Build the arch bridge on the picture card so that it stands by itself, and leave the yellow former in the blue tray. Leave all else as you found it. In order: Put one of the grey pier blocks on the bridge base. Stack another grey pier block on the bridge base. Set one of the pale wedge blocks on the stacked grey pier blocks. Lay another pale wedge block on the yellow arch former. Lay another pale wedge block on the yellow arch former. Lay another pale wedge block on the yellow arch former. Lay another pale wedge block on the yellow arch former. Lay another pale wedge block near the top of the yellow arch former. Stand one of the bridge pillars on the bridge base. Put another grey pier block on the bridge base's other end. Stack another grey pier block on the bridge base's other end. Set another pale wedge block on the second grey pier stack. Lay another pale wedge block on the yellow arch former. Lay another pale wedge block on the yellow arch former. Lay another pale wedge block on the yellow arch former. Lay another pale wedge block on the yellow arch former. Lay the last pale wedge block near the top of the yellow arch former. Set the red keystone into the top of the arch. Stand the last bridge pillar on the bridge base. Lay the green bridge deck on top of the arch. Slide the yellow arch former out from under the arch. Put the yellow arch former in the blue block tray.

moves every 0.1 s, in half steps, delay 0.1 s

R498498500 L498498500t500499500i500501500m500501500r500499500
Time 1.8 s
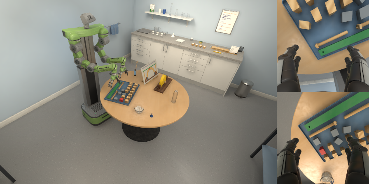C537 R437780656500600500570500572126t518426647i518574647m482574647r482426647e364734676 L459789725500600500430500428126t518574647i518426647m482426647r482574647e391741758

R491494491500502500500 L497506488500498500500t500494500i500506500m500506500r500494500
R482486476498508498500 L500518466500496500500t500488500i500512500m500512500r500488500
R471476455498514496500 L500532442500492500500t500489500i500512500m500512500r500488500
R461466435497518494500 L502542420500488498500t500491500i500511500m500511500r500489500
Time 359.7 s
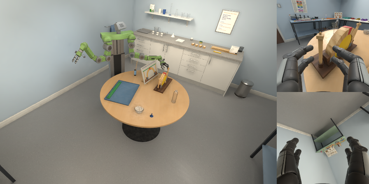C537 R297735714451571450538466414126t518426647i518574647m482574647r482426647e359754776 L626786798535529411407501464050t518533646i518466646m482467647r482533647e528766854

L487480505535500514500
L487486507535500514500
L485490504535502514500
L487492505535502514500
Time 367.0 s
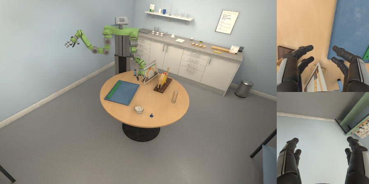C537 R260711787432571483487466407126t518426647i518574647m482574647r482426647e345730808 L520778686501600500402501522050t518533646i518466646m482467647r482533647e504727760

L398536513
L398538517500502502500
L397538519500502502500
L399538524
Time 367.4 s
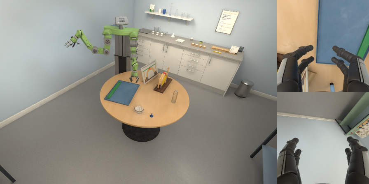C537 R260711787432571483487466407126t518426647i518574647m482574647r482426647e345730808 L497786688500600500403500524050t518533646i518466646m482467647r482533647e494731765

L401538528500502502500
L404538532500504502500
L405538538
L407540544
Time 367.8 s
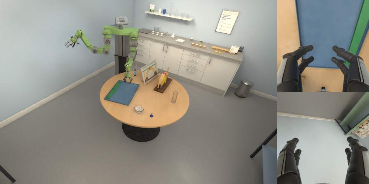C537 R260711787432571483487466407126t518426647i518574647m482574647r482426647e345730808 L476794694500600500403500526050t518533646i518466646m482467647r482533647e487734770

L410540551500502502500
L414540555502504500500
L415540557502504500500
L418538556
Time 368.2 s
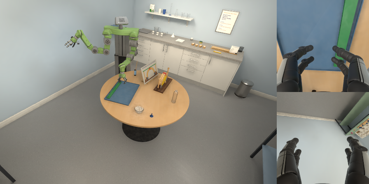C537 R260711787432571483487466407126t518426647i518574647m482574647r482426647e345730808 L456803705501600500404501528050t518533646i518466646m482467647r482533647e481738777

L422536552500502502500
L439528542
L458522532500502502500
L478510518
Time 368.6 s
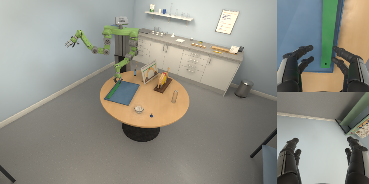C537 R260711787432571483487466407126t518426647i518574647m482574647r482426647e345730808 L441810714501600500404501529050t518533646i518466646m482467647r482533647e477740782

hold
hold
hold
hold
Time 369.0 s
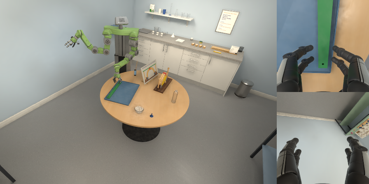C537 R260711787432571483487466407126t518426647i518574647m482574647r482426647e345730808 L439811715500600500404500529050t518533646i518466646m482467647r482533647e477741782

hold
L504500502
hold
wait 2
L500508478
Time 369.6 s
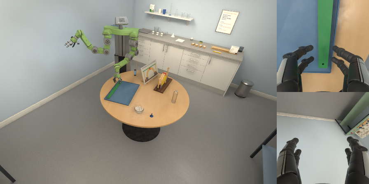C537 R260711787432571483487466407126t518426647i518574647m482574647r482426647e345730808 L439811715500600500404500529050t518533646i518466646m482467647r482533647e477741783

L497516453
L495524433
L494528423
L494528421
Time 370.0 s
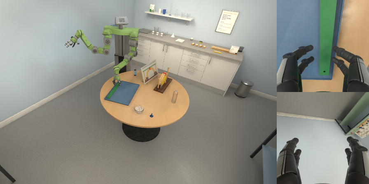C537 R260711787432571483487466407126t518426647i518574647m482574647r482426647e345730808 L438815705501600501404500529050t518533646i518466646m482467647r482533647e474741774

L496526427498500502500
L498524445
L499520468
L502520484
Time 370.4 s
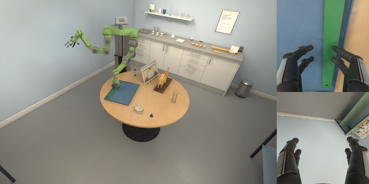C537 R260711787432571483487466407126t518426647i518574647m482574647r482426647e345730808 L437821691500600501404500529050t518533646i518466646m482467647r482533647e469740760

L503520494
L508514497
L516512498
L521512496
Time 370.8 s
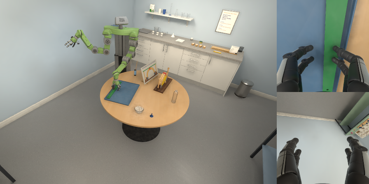C537 R260711788432571483487465407126t518426647i518574647m482574647r482426647e345730808 L437823689499600500404499530051t518534646i518466646m482467647r482535646e468740757

L523510496r500497501
L524510499i500501500m500502500r500498501
L522508500t500494499i500508499m500509498r500490499
L508496505t500490498i500515497m500516496r500481497
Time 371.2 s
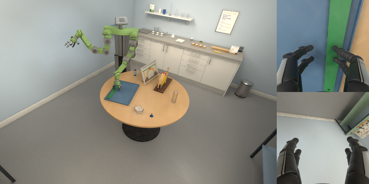C537 R260711787432571483487466407126t518426647i518574647m482574647r482426647e345730808 L441823688498600501404498529050t518533646i518467646m482467647r482541646e470740756

L491482509t500501500i500499500m500498500r500493500
L473476511t500505501i500494501
L466480513r500506502
L477488510m500495501r500504501
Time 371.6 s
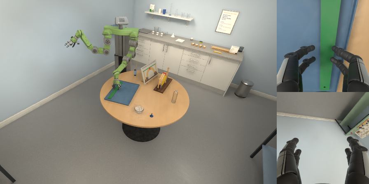C537 R260711787432571483487466407126t518426647i518574647m482574647r482426647e345730808 L438821689500600500404500529046t518532646i518469646m482470646r482531646e469739758

hold
hold
hold
hold
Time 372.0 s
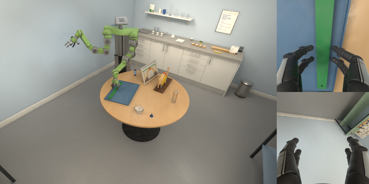C537 R260711787432571483487466407126t518426647i518574647m482574647r482426647e345730808 L435819690500600500404500529050t518533646i518467646m482467647r482533647e468738758

Lt500503500i500497500m500497500r500503500
Li500496500
Lt500503500m500497500
hold
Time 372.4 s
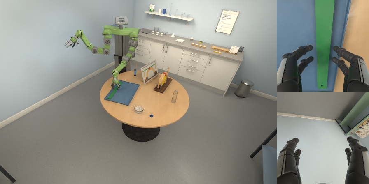C537 R260711787432571483487466407126t518426647i518574647m482574647r482426647e345730808 L435819690500600500404500529054t518535646i518465646m482465647r482535646e468738758

L502500502
Re502500498 L502512502e500512498
L502522502
L502528502
L500524502
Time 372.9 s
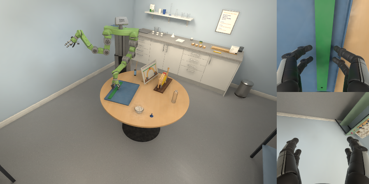C537 R260711787432571483487466407126t518426647i518574647m482574647r482426647e345730808 L435822690500600500404500529056t518536646i518464646m482464647r482536646e468740758

L502514502
hold
hold
L502500502t500497500i500502500m500503500r500497500
Lt500492500i500508500m500508500r500492500
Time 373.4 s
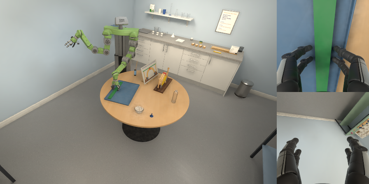C537 R260711787432571483487466407126t518426647i518574647m482574647r482426647e345730808 L435825690500600500404500529056t518536646i518464646m482464647r482536646e467741757

Lt500497500i500505500m500505500r500495500
Lt500487497i500520496m500521495r500480495
Lt500475491i500535487m500536486r500464486
Lt500468487i500544479m500544478r500456478
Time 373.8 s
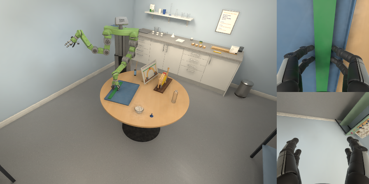C537 R260711787432571483487466407126t518426647i518574647m482574647r482426647e345730808 L435826690500600500404500529043t518530646i518471646m482471646r482529646e467741757

hold
hold
L502480502
L502460500
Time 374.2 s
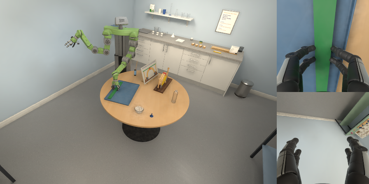C537 R260711787432571483487466407126t518426647i518574647m482574647r482426647e345730808 L435825690500600500404500529038t518527645i518473645m482473645r482527645e467741757

L506436499
L514422497500502500500
L532416487
L552416479502502500500
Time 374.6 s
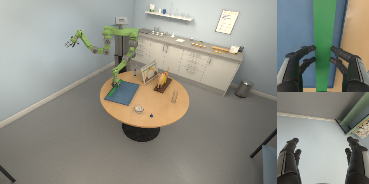C537 R260711787432571483487466407126t518426647i518574647m482574647r482426647e345730808 L437812689500600499405500530038t518527645i518473645m482473645r482527645e469737759

L565416473
L569418471500502500500
L572418469500502500500
L572416469
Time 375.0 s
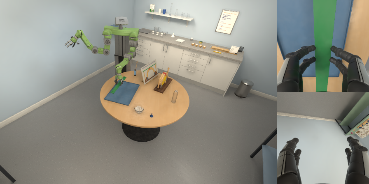C537 R260711787432571483487466407126t518426647i518574647m482574647r482426647e345730808 L450795684499600499405499531038t518527645i518473645m482473645r482527645e474730758

L571416471502502498500
L573420472500504498500
L577424474500504500500
L585430479
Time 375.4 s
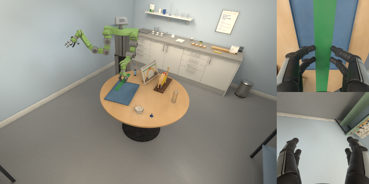C537 R260711787432571483487466407126t518426647i518574647m482574647r482426647e345730808 L465778677500600500406500534038t518527645i518473645m482473645r482527645e480721754

L592440484500502500500
L600452488500504500500
L605470497
L610482504500502498500
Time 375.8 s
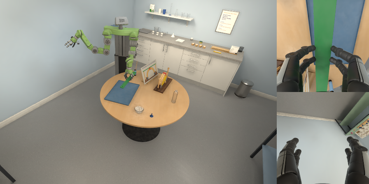C537 R260711787432571483487466407126t518426647i518574647m482574647r482426647e345730808 L485766674499600500407499536038t518527645i518473645m482473645r482527645e488715751

L612492510500504498500
L610496510
L609500512500502500500
L611500512500504500500
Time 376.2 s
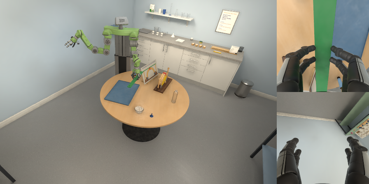C537 R260711787432571483487466407126t518426647i518574647m482574647r482426647e345730808 L508765675499600500407499537038t518527645i518473645m482473645r482527645e498714751

L611500512
L610498510500504498500
L609498512
L609498512498502500500
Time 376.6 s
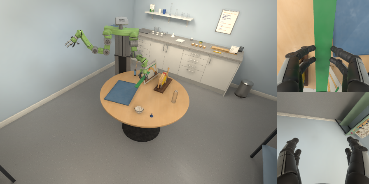C537 R260711787432571483487466407126t518426647i518574647m482574647r482426647e345730808 L531766678499600501408499540038t518527645i518473645m482473645r482527645e508714751

L609498512498502500500
L609498514500504498500
L609498520500504498500
L606498525
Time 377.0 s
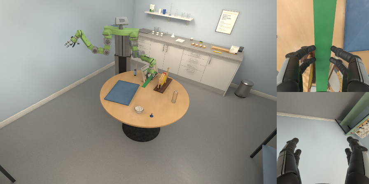C537 R260711787432571483487465407126t518426647i518574647m482574647r482426647e345730808 L555766680499600501409499542038t518527645i518473645m482473645r482527645e520712749

L605496533498504498500
L602496541
L597498549498502500500
L595498556498502500500
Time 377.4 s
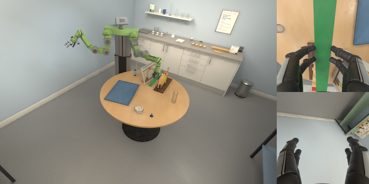C537 R260711787432571483487466407126t518426647i518574647m482574647r482426647e345730808 L577766688499600500410499544038t518527645i518473645m482473645r482527645e532710750

L592498560498504498500
L590498560500504498500
L586496557
L581496555500502498500
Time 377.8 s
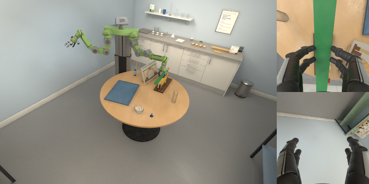C537 R260711787432571483487465407126t518426647i518574647m482574647r482426647e345730808 L596766700499600500411499546038t518527645i518473645m482473645r482527645e542709755

L566498545
L545498533498502500500
L522496518
hold
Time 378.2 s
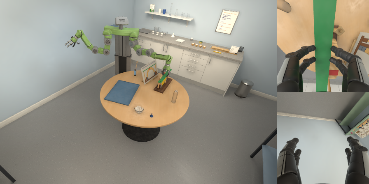C537 R261710787431571483487466407126t518426647i518574647m482574647r482426647e345730808 L609766708499600500412499548038t518527645i518473645m482473645r482527645e550707758

L498496502500500498500
hold
L497498506
L501500526e497518514
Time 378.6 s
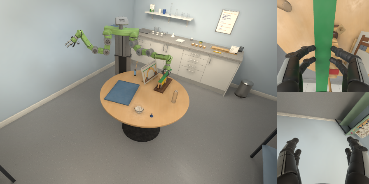C537 R260711787431571483487466407126t518426647i518574647m482574647r482426647e345730808 L609766709499600500412500548038t518527645i518473645m482473645r482527645e551707759

Re500500500 L503500551e495540528
L503500569
L504500579
L505500585
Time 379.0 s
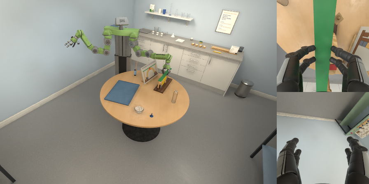C537 R261711787431571483487466407126t518426647i518574647m482574647r482426647e345730808 L610766719500600499412500548038t518527645i518473645m482473645r482527645e549714764

L505502585502498500500
L506502581
L504504575
L504508557
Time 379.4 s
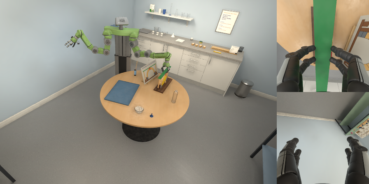C537 R260711787431571483487466407126t518426647i518574647m482574647r482426647e345730808 L611767736500600500412501547038t518527645i518473645m482473645r482527645e546719774

L502514536
L500520518
L499522508
L500516504
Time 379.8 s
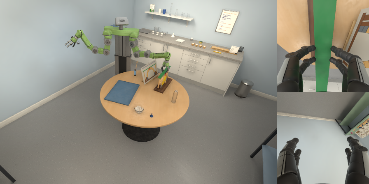C537 R260711787431571483487466407126t518426647i518574647m482574647r482426647e345730808 L611771743500600500412500547038t518527645i518473645m482473645r482527645e545722779

L500510502
L500510502
L500512502
hold
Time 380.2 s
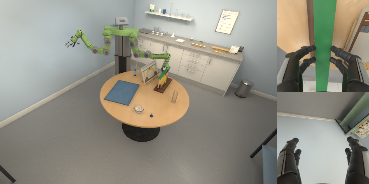C537 R260711787431571483487466407126t518426647i518574647m482574647r482426647e345730808 L612774743500600500412500547038t518527645i518473645m482473645r482527645e545724779

hold
L498498502
hold
Lt500477492i500533487m500533487r500466487
Lt500492498i500512497m500512497r500488497
Lt500501500i500500501m500500501r500500501
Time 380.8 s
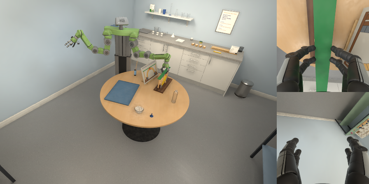C537 R260711787431571483487466407126t518426647i518574647m482574647r482426647e345730808 L611775743500600500412500547038t518527645i518473645m482473645r482527645e545725779

Lt500501500i500499500m500499500r500501500
Lt500501500i500499500m500499500r500501500
Lt500502499i500498499m500499499r500501499
Lt500504500i500495500m500495500r500504500
Lt500505500i500494500m500494500r500506500
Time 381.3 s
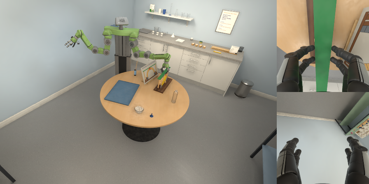C537 R260711787431571483487466407126t518426647i518574647m482574647r482426647e345730808 L611775743500600500412500547044t518530646i518470646m482470646r482530646e545725779

Lt500503501
Lt500502501i500498501
Li500499501
Lm500500501
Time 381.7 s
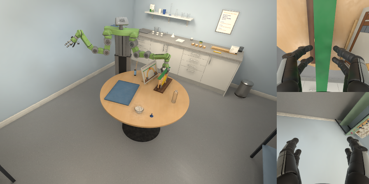C537 R260711787431571483487466407126t518426647i518574647m482574647r482426647e345730808 L611775743500600500412500547055t518535646i518464647m482464647r482536646e545725779

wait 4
L498500504
hold
hold
hold
L500484502
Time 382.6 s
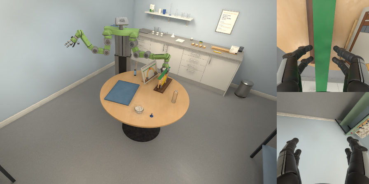C537 R260711787431571483487466407126t518426647i518574647m482574647r482426647e345730808 L611775743500600500412500547055t518535646i518464647m482465647r482536646e545725779

L500470502
L500456502
L500452502t500497500i500503500m500503500r500498501
L500454502t500495500i500505500m500505500r500495501
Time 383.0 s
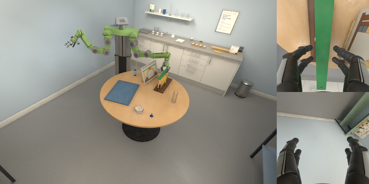C537 R260711787431571483487466407126t518426647i518574647m482574647r482426647e345730808 L611768743500600500412500547055t518535646i518465647m482465647r482536646e545722779

L500464504i500505500m500505500
L500478502t500495500i500505500m500505500r500495500
Li500505499m500506499r500495499
Lt500486496i500520494m500520494r500480494
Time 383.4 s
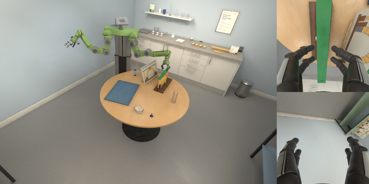C537 R260711787431571483487466407126t518426647i518574647m482574647r482426647e345730808 L611762743500600500412500547043t518529647i518470647m482470647r482531647e545717779

Lt500496500i500506499m500506499r500494499
Lt500502501i500497501m500496501r500503501
Lr500509503 B498503499
B496508497
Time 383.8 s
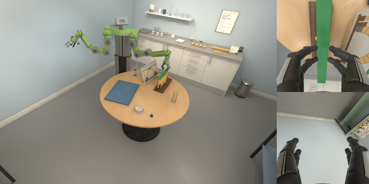C537 R260711787431571483487466407126t518426647i518574647m482574647r482426647e345730808 L611762743500600500412500547033t518525646i518476646m482476646r482524646e545717779

B493513495
B489519493
B486525491
B483530489
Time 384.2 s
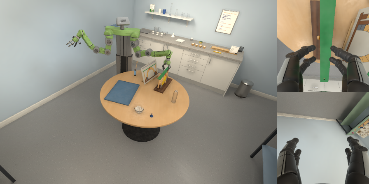C537 R265711793431571485485466407126t518426647i518574647m482574647r482426647e350730812 L616762743500600500413500548039t518528647i518472646m482472647r482528647e550717780

B481535488
B478540486
B476544484
B473548483
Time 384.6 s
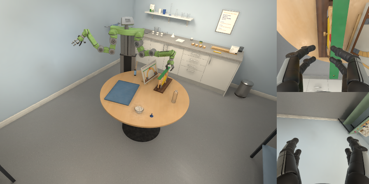C537 R281711807431571487482466408126t518426647i518574647m482574647r482426647e365730821 L629762743500600500414500552039t518528647i518472646m482472647r482528647e564717782

B471552482
B470555480
B468558479
B467561479
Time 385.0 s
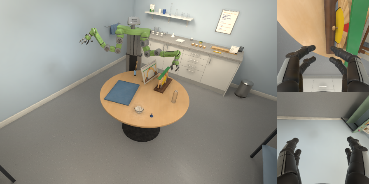C537 R304711826430571491477465409126t518426647i518574647m482574647r482426647e387730835 L647762743500600500417500556039t518528647i518472646m482472647r482528647e583717785

B466563478
B465564477
B464566476
B464566477
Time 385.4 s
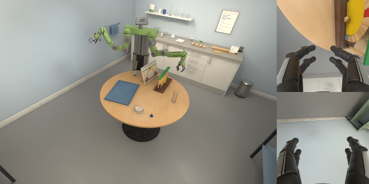C537 R332711846430571496471466411126t518426647i518574647m482574647r482426647e416730850 L670762740500600500421500562039t518528647i518472646m482472647r482528647e608717787

B464566477
B465565477
B465565477
B466563477
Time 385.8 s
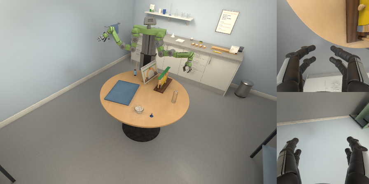C537 R363710865429571500465465413126t518426647i518574647m482574647r482426647e446730863 L693762737500600500426500567039t518528647i518472646m482472647r482528647e634717788

B467561478
B468559479
B469556481
B471552482
